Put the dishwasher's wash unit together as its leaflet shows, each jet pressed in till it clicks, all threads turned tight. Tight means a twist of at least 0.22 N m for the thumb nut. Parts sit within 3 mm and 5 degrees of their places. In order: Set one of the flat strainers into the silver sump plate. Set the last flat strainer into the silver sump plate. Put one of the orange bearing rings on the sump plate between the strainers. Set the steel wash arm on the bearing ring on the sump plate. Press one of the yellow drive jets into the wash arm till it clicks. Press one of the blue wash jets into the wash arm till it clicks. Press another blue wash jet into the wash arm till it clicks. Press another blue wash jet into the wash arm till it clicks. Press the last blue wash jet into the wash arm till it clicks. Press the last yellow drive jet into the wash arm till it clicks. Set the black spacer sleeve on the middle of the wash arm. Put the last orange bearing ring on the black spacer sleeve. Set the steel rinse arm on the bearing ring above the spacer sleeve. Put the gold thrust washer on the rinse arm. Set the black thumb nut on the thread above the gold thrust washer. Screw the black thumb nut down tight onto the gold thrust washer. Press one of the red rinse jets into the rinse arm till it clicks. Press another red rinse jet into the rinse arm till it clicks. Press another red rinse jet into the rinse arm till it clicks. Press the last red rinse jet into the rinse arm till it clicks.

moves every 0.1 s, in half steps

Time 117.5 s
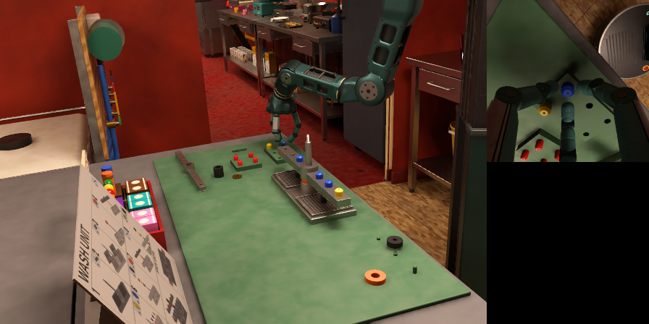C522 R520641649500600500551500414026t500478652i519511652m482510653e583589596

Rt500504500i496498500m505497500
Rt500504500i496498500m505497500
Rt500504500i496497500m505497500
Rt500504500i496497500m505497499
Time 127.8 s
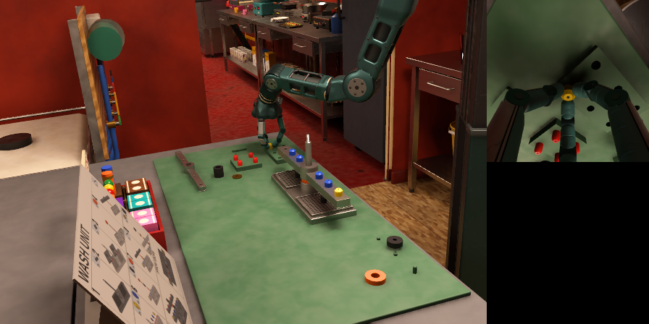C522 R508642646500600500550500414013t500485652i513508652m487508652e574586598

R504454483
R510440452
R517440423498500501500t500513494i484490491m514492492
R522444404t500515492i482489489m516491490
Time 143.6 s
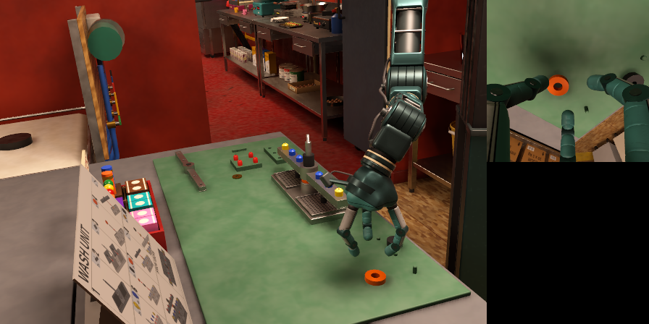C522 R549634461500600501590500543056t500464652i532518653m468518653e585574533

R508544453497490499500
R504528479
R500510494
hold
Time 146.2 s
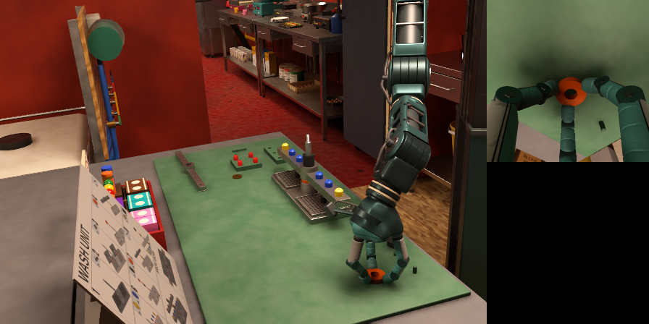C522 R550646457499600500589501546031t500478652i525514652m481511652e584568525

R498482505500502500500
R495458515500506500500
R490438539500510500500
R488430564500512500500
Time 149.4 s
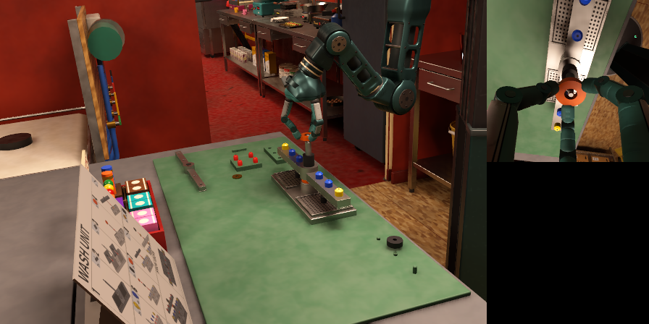C522 R530606555500600500600500495031t500478652i525514652m481511652e592592578

R500530500
R500532500
R500538500
R500540500i485491494m514493494
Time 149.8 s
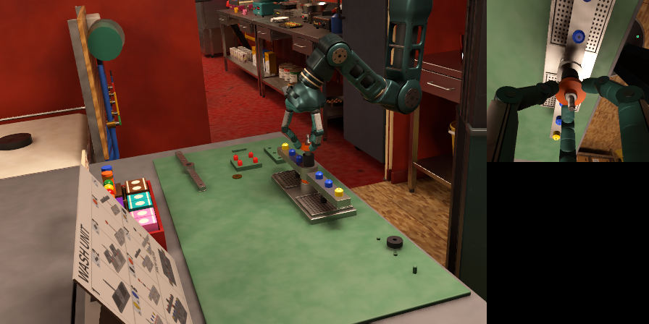C522 R530613555500600500600500495031t500478652i525514652m481511652e596592580

R500528500
R500510500
R500502500
hold
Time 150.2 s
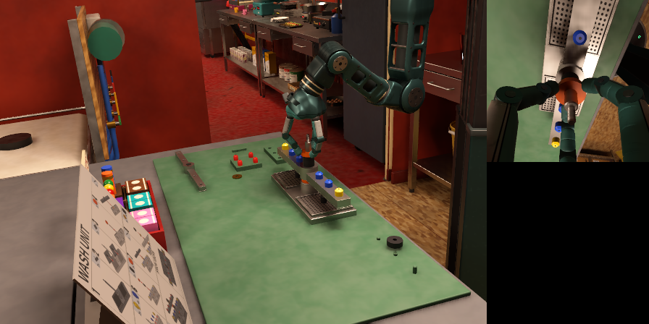C522 R530616555499600500600501495031t500478652i525514652m481511652e598592581

hold
Rt500507497i489493496m510495496
Rt500502499i497498499m503499499
Rt500499500i501500500m499500500
Rt500499500i501501500m499501500
Rt500498500i501501500m499501500
Rt500498500i502501500m498501500
Rt500494500i504502500m494503500
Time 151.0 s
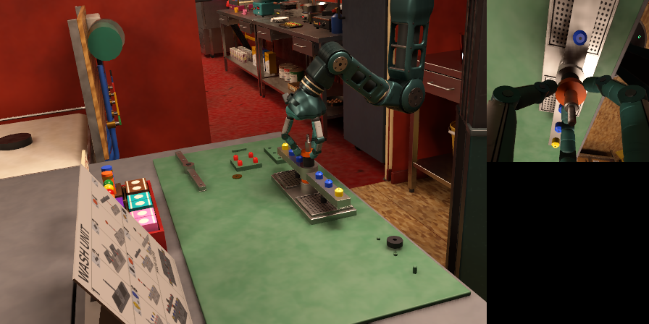C522 R530616555499600500600501495037t500475652i527516653m479512652e598592581

Rt500494500i503502500
Ri501500500
Ri498499500
hold
Ri498499500
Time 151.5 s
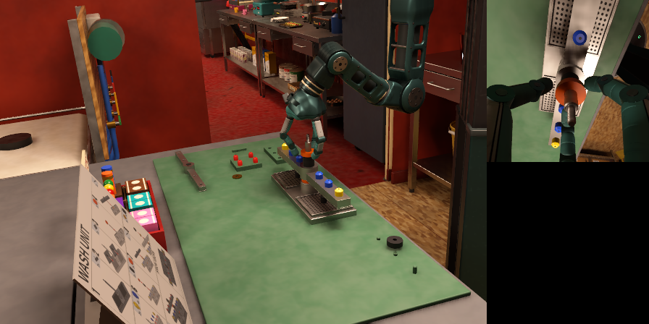C522 R530616555499600500600501495045t500470652i528516653m473515652e598592581

hold
hold
R500474500t500496501i503502500m496502500
R498448501t500494501i504502500m495503500
R490428507500502500500
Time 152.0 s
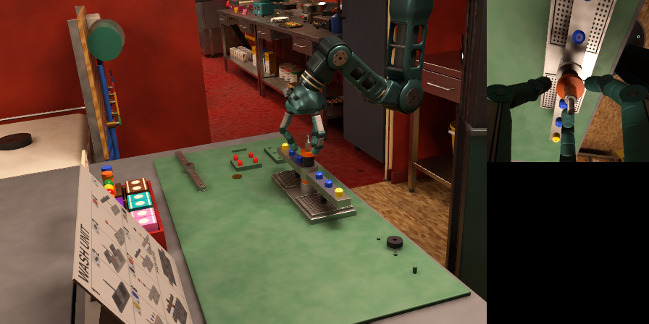C522 R530611555499600500600501495051t500466653i529517653m471517652e596592580

R478428516502504499500t500499500i501500500m499500500
R448444535502508499500
R421466555500512500500
R405480568499516498500t500501500
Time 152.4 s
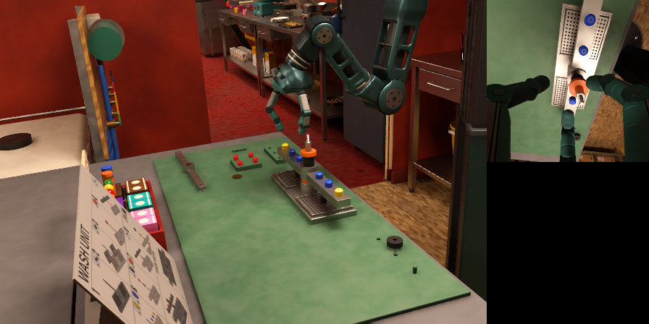C522 R521600562499600500599501490053t500465653i530518653m470518652e582590576

R403484569500516500500
R403486569500516500500
R403488569501518502500
R403488569501516502500
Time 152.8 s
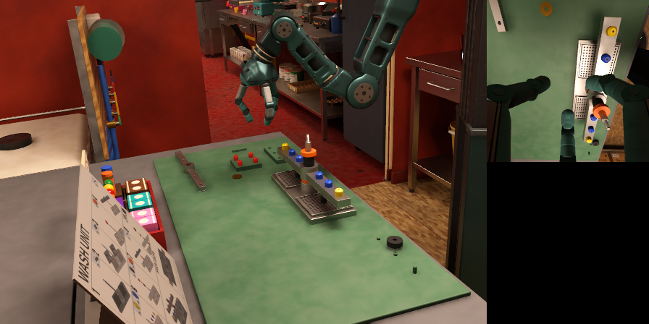C522 R501597576500600499598500478053t500466653i530517653m470517652e565584578

R404488567501514502500
R404488567501514502500
R404488567501514502500
R403488567501514502500
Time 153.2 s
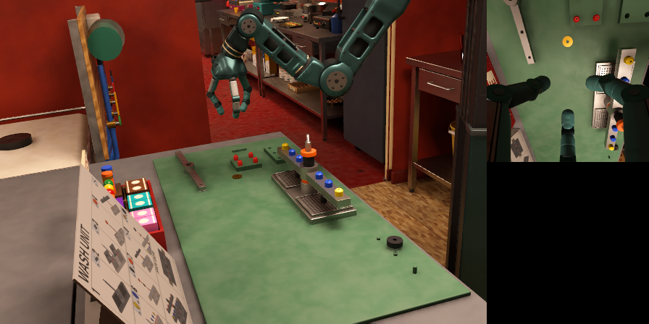C522 R481594590501600500595499468053t500466653i530517653m470517652e551576584

R403490567501514502500
R404490567501516502500
R404490567501516502500
R404490565501516502500
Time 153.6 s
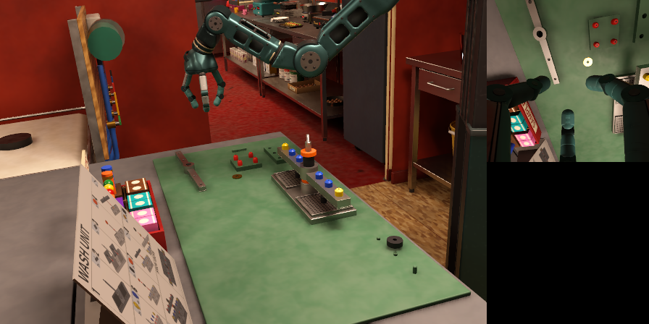C522 R461592604501600499591499458053t500466653i530517653m470517652e536562590

R407492563501514502500
R422492552501512502500
R440494538501508502500
R467498519502504504500
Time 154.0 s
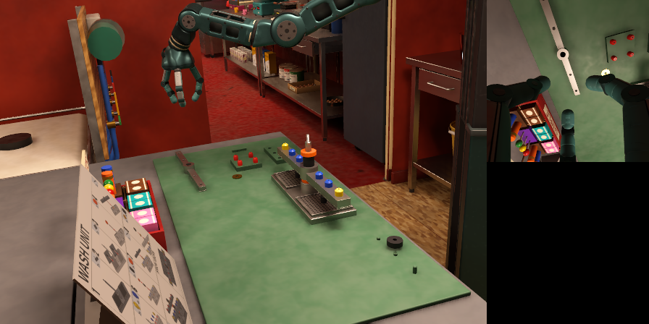C522 R445591616502600499587498450053t500466653i530517653m470517652e524542596

R489500505502502504500
hold
hold
R499500498
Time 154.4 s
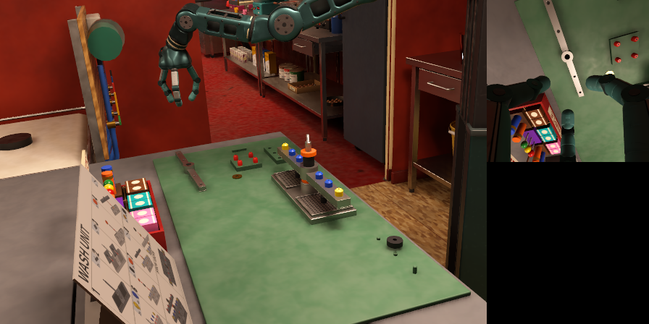C522 R444591617500600500586500450053t500466653i530517653m470517652e524540596

hold
R497506499e497504499
R499516498e497514499
R502530499e500528500
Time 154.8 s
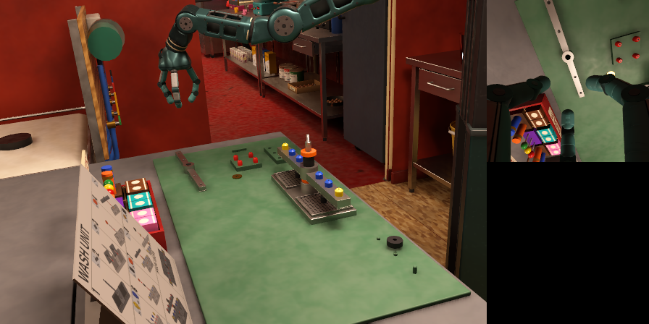C522 R444592617500600500586500450053t500466653i530517653m470517652e523542596

R500540500e500536500
R500552500e500542500
R500548500e500540500
R500540500e500538500
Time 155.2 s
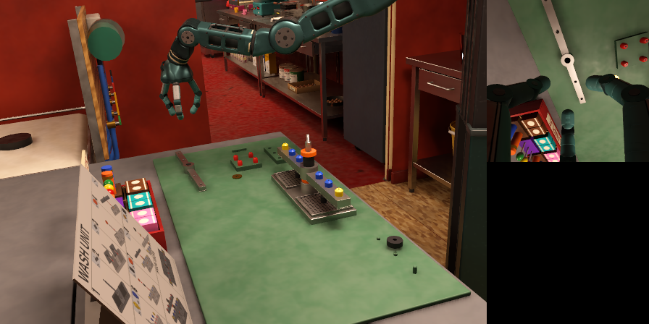C522 R444602616500600500586500450053t500466653i530517653m470517652e524550596

R500536500e498538501
R500536500e498538501
R500536500e498538501
R500538500e500540500
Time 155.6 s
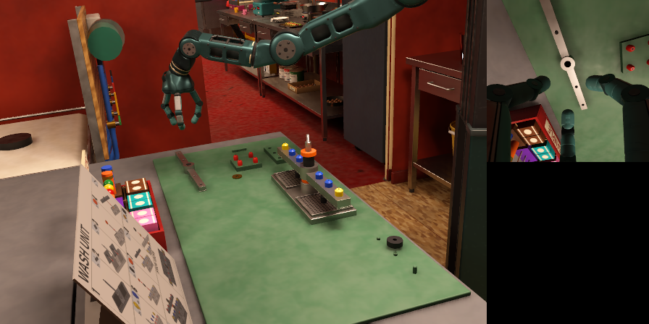C522 R444609616500600500586500450053t500466653i530517653m470517652e524557596

R500540500e500540500
R500540500e500538500
R500536500e498536501
R500536500e500536500
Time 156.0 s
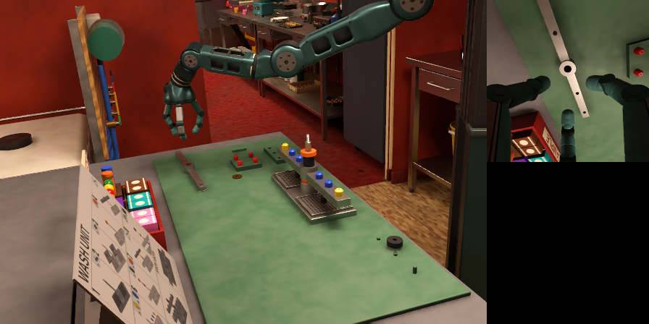C522 R444618617500600500586500450053t500466653i530517653m470517652e524565596

R500534500e500536500
R500534500e500536500
R500536500e500538500
R500538500e498538501
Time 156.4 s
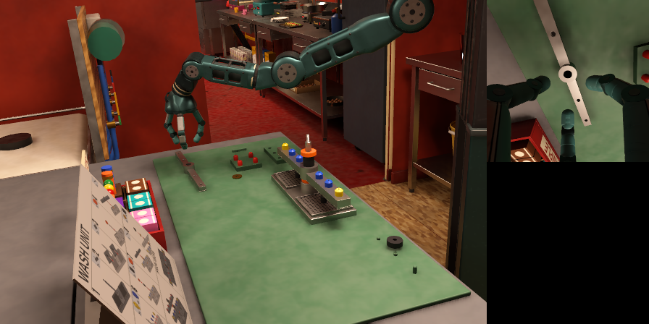C522 R444625617500600500586500450053t500466653i530517653m470517652e524573596

R500540500e500540500
R500538500e500540500
R500536500e500540500
R500530500e498538501
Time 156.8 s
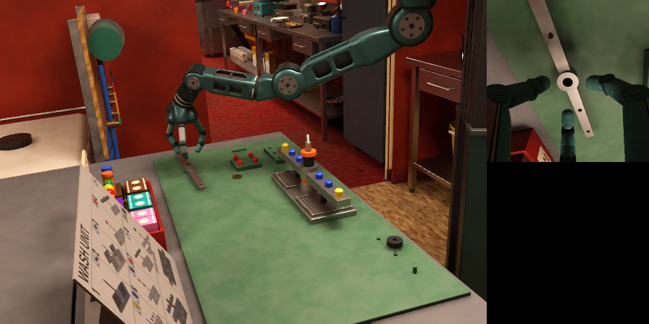C522 R444633617500600500586500450053t500466653i530517653m470517652e524581596

R500520500e498528501
Re498514501
hold
hold
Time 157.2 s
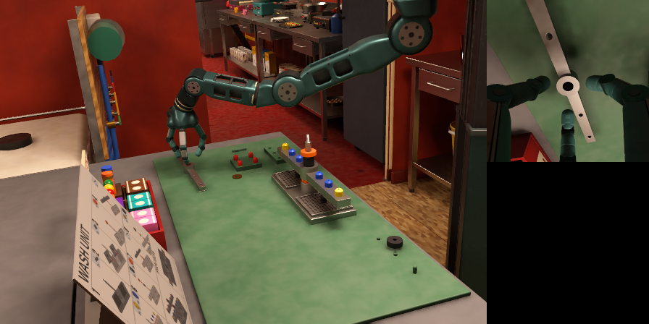C522 R444635617500600500586500450053t500466653i530517653m470517652e523585596

hold
hold
R501516497
R500528496500498500500t500503500i497498500m502499500
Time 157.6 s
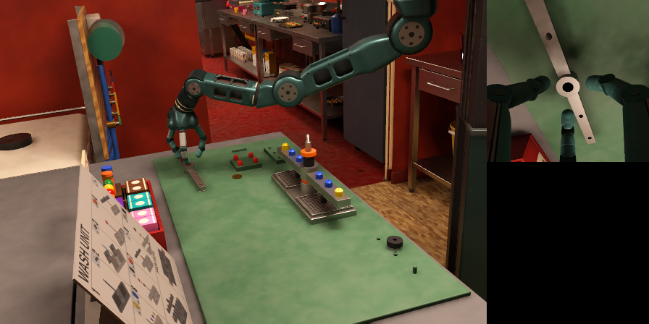C522 R444637616500600500586500450052t500466653i530517653m470517652e524585596

R500536496t500506500i495497500m504498500
R499532498m504498500
R502522499t500506500i495497500m504498500
Rt500506500i495497500m504498500
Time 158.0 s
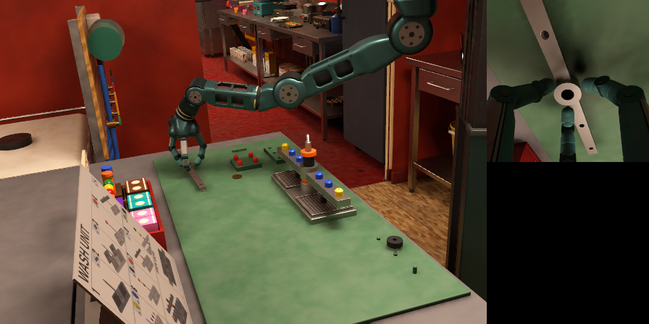C522 R444642616500600500587500450040t500473653i524514653m474515652e524586596

Rt500506500i495497500m504498500
Rt500501500i495497500m504498500
Ri499500499m504498500
R500504500i500500499m504498500
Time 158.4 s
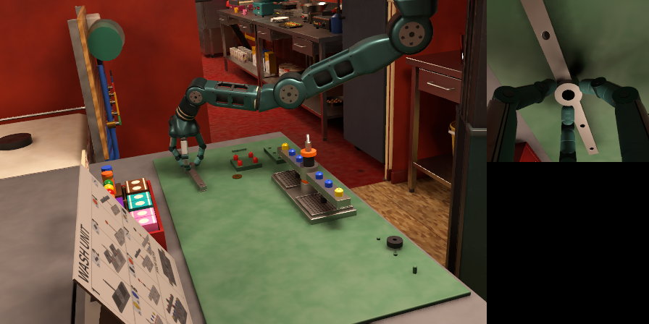C522 R444642616500600500587500450034t500474653i522513653m478513652e524586596

hold
Rm503498501
Rm503498500
Rm503498500
Rm504498500
Rt500505498i495497498m504498498
Rt500513494i485491493m513493493
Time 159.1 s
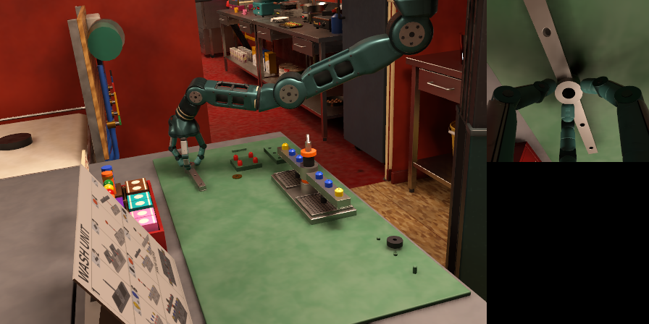C522 R444642616500600499587500450032t500475653i523513652m482510652e524586596

Rt500521491i475486487m521488487
Rt500522490i473484484m524486485
hold
hold
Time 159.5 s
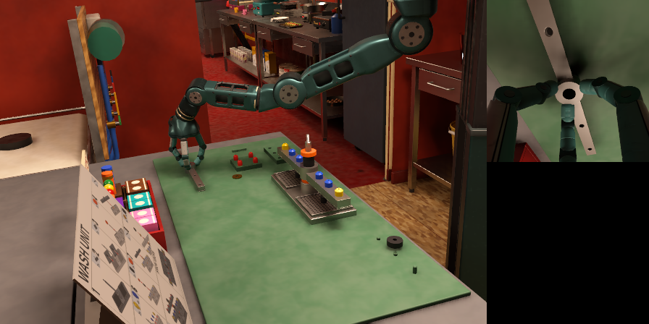C522 R444642616500600500587500451028t500478652i522513652m484509651e524586596

R500498500t500514494i480488490m516491491
R500490500m516492492e499486498
R500478500e497474499
R498462501t500515493i479488489m517491490e497460499
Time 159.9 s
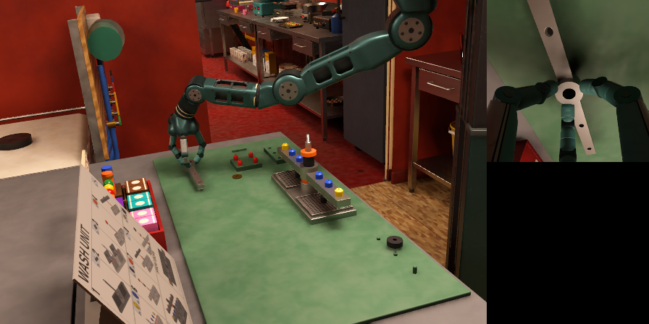C522 R444640616500600500587500450028t500477652i522513652m484509651e524584596

R500450500t500514494i480488490m516492491e497456499
R500440500t500515493i479488489m518491490e497452499
R502440499t500517492i476486487m520490488e499452498
R500444500t500518491i475486486m521489487e499452498
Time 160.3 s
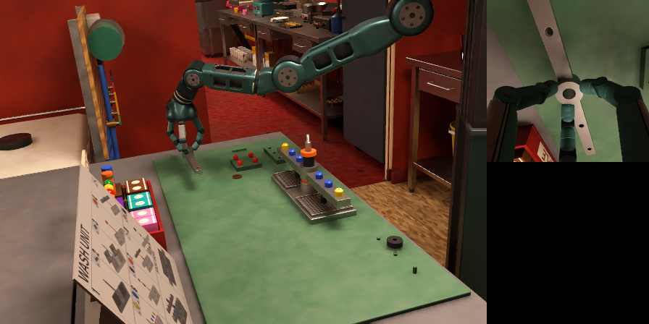C522 R444628616500600500587500450028t500477652i522513652m484509651e524575596

R500450500t500520490i473484484m524488485e499452498
R500454500m524488486e497452499
R502454499m524488486e499454498
R502450499m523488486e499452498
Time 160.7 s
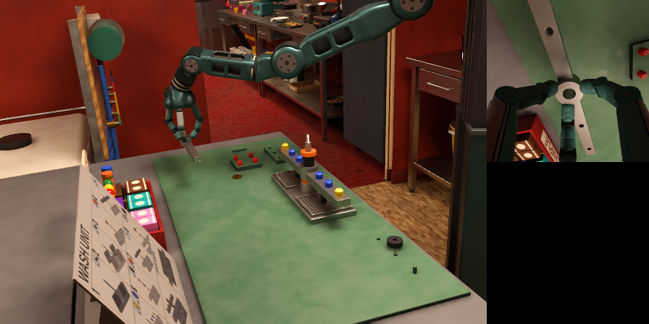C522 R444619616500600500587500450028t500477652i522513652m484509651e524565596

R500452500m523488486e499452498
R500454500m524488486e498452501
R500454500m524489486e500452500
R500450500m524489486e500452500
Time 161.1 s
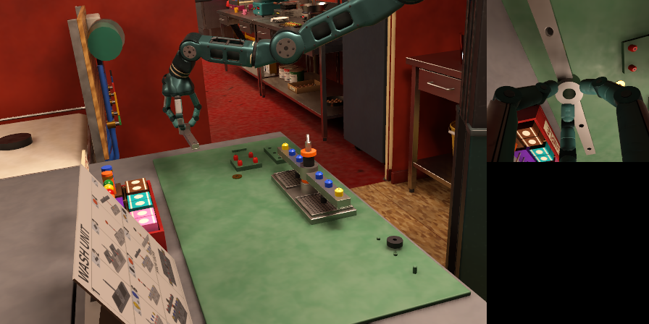C522 R444609616500600500587500450028t500477652i522513652m484509651e524555596

R500450500m524489486e500452500
R502452499m524489486e500454500
R502456499m524489486e500452500
R502464499m524489486e500452500
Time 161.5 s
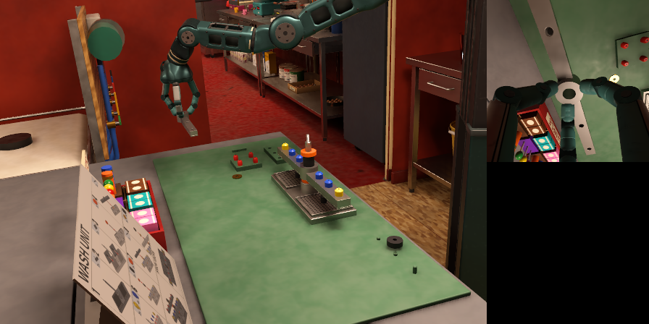C522 R444600616500600500587500450028t500477652i522513652m484509651e524546596

R500476500m524489486e500466500
Rm524489486
Rm524489486
Rm524489486
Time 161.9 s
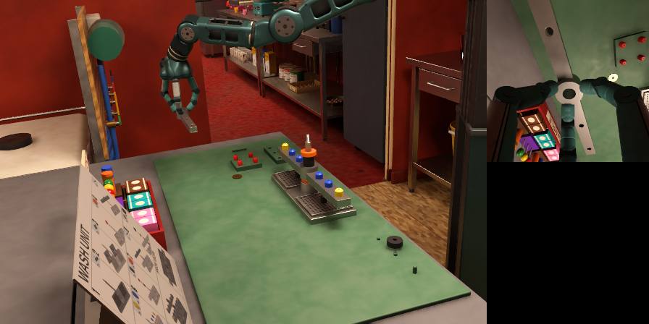C522 R444598616500600500587500450028t500477652i522513652m484509651e524541596

R500496500m524490486
Rm524490486
R504496498m524490486
R519496488502498499500m524490486
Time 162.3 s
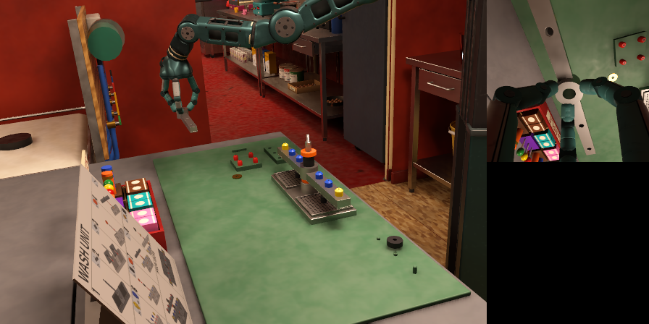C522 R444598616500600500587500450028t500477652i522513652m484509651e524542596

R538494473502494499500m524490486
R562494456500490500500m524490486
R579490445500488500500m524490486
R591490438499488498500m524490486
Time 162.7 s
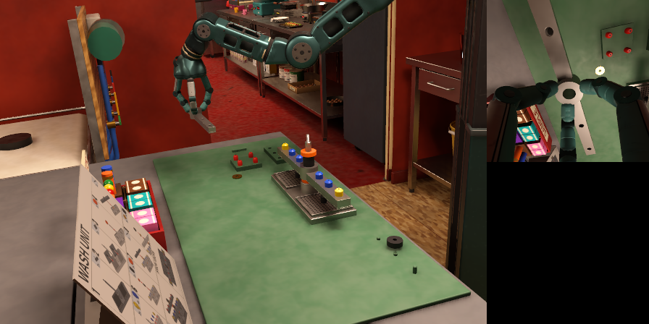C522 R457596606500600501590501457028t500478652i522513652m484509651e534558592

R596490433499486498500i472484483m524490486
R598492435499486498500t501519491m525490486
R596492433499486498500t501519491m525491486
R596492433499486498500t501519491m525491486
